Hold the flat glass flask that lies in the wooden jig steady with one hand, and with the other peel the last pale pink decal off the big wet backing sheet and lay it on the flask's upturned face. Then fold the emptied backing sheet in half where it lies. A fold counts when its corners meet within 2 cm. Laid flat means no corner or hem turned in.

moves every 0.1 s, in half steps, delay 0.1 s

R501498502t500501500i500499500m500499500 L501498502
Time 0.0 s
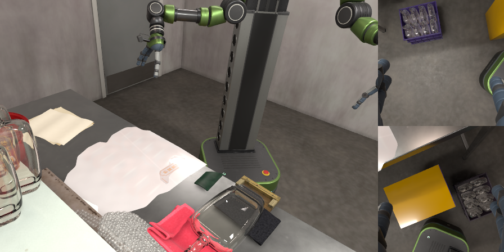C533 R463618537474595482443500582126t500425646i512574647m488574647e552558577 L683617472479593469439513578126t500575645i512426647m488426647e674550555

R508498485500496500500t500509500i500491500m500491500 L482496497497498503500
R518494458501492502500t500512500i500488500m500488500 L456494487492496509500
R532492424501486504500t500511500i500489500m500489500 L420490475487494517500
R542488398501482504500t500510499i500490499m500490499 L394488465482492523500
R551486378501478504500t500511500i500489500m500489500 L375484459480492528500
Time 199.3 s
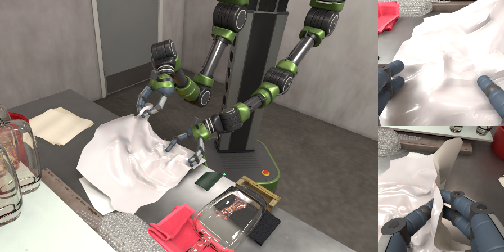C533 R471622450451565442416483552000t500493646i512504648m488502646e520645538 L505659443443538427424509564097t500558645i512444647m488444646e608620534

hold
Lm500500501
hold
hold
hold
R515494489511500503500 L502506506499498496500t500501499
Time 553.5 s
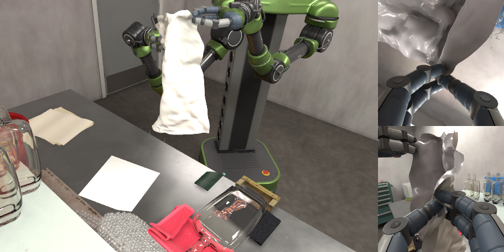C533 R485569471528486405404500472000t500495646i512504646m488502647e492650543 L510544447410502456544516412000t500504646i512496647m488498647e594604527

R465464541 L523494467494540494500
R465464541 L522494465494540494500
R465464541 L522492465496542493500
R465466541 L524494465496542493500
R466468538 L523494467496538495500
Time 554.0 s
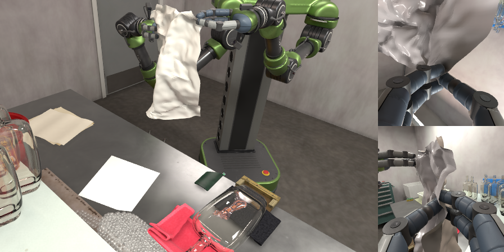C533 R478562479529486405404500471000t500495646i512504646m488502647e485644546 L513543440402505482518511402000t500504646i512496647m488498647e603598517

R476476529498498501500 L520494477497528497500
hold
hold
hold
hold
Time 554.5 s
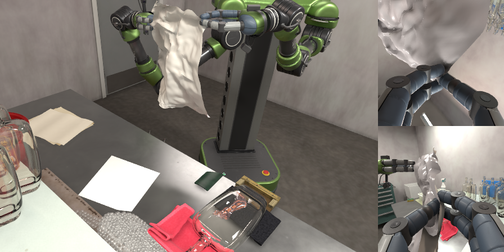C533 R474558483529486406405500470000t500495646i512504646m488502647e480640548 L515543436400507501500509400000t500504646i512496647m488497647e609589512

hold
hold
hold
hold
hold
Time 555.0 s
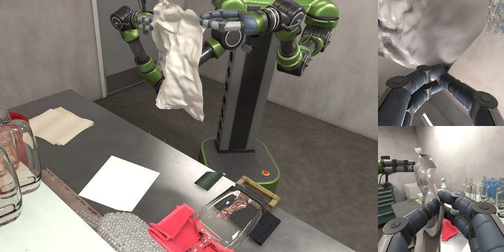C533 R473558483529486406405500470000t500495646i512504646m488502647e480640548 L515543436400507501500509400000t500504646i512496647m488497647e609588512

hold
L509498495
L512496492
L514496491
L511496494
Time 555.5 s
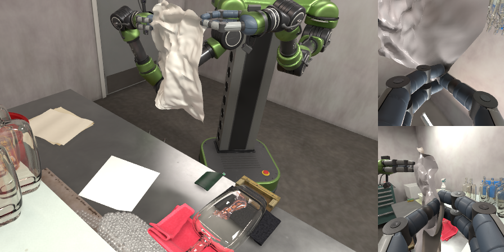C533 R473558483529486406405500470000t500495646i512504646m488502647e480640548 L516543436400507501500509400000t500504646i512496647m488497647e609588511

L508496498498498501500
hold
hold
hold
L511496494
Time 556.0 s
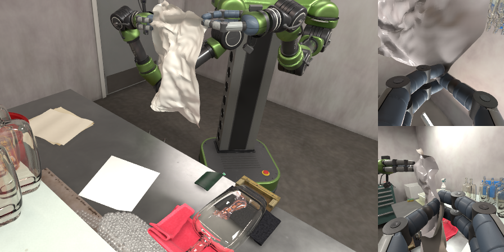C533 R473558483529486406405500470000t500495646i512504646m488502647e480640548 L516542435400507501500509400000t500504646i512496647m488497647e610588511

L514496491
L516494491
Li500520490
L510496497
hold
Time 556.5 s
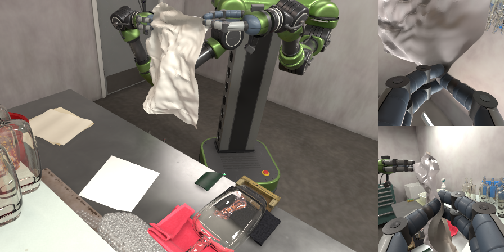C533 R474558483530486406405500470000t500495646i512504646m488502647e480640548 L517542434400507501500509400000t500504646i512496647m488497647e610587511

hold
L513496494
L516496491
L515496489
L514496491
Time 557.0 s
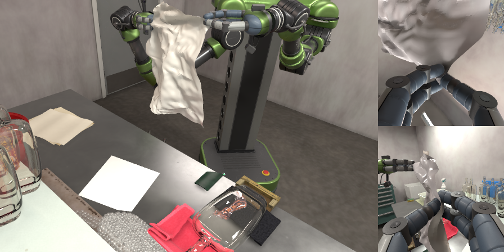C533 R474558483530486406405500470000t500495646i512504646m488502647e480640548 L518542433400507501500509400000t500503646i512495647m488497647e611586511

hold
hold
hold
hold
hold
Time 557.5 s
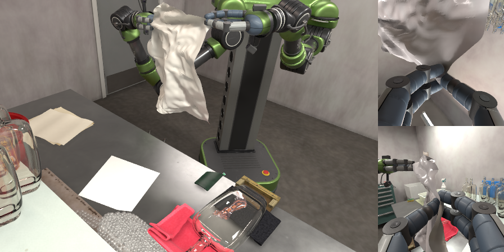C533 R474558483530486406405499470000t500495646i512504646m488502647e480640548 L518542433400507501500509400000t500503646i512495647m488497647e611586510

hold
hold
R492504509500506500500 L492502507500494500500
R484510509502510499500 L472506518500490500500
R480514509502512499500 L455512529500488500500
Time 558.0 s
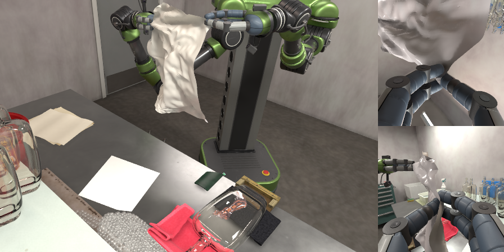C533 R474558483529486405404499471000t500495646i512504646m488502647e480640548 L518542433400507501500509400000t500503646i512495647m488497647e611586510

R477514507500512500500 L444514535500488500500
R480514504500514500500 L441514538501488502500
R482514502500514500500 L441514538499488503500
R482514502502514499500 L441514538499488503500
R482512504502512499500 L441514538499488503500
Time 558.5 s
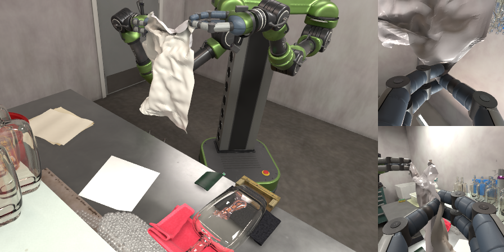C533 R469561484521486403402500479000t500495646i512504646m488502647e481642550 L507545438400506493508509401000t500503646i512496647m488497647e604590516

R482512504500512500500 L439514539501488502500
R482512504500514500500 L441514538500488500500
R482514502500514500500 L440514536500488500500
R482514502502514499500 L442514536500488500500
R482514502503512501500 L441514538501488502500
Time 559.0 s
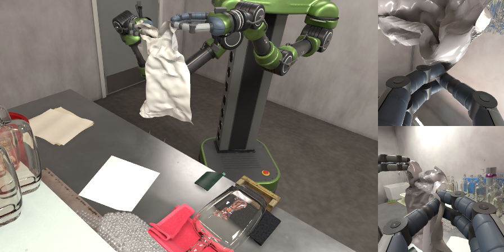C533 R464564484512487402401500488000t500495645i512504646m488502647e483645552 L495548445401506484516509402000t500503646i512496647m488497647e596593522

R482512502501512502500 L443512538499488503500
R482512502501512502500 L441512538499488503500
R482512502500514500500 L441514538499488503500
R482514504502514499500 L443514538501488502500
R482514504502514499500 L443514538501488502500
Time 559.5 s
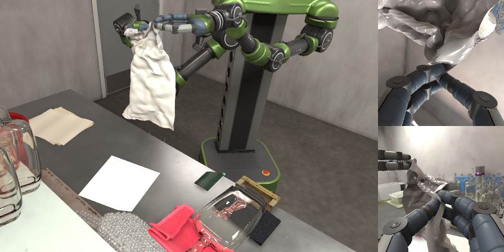C533 R460567484503488401400500497000t500495645i512504646m488502647e484647554 L483551451403505477524509403000t500503646i512496647m488497647e589592530

R480512504500514500500 L442514536500488500500
R480512502500514500500 L440512536500488500500
R480512502500514500500 L440514536500488500500
R482512502500512500500 L445512537499490503500
R488508502 L463510529
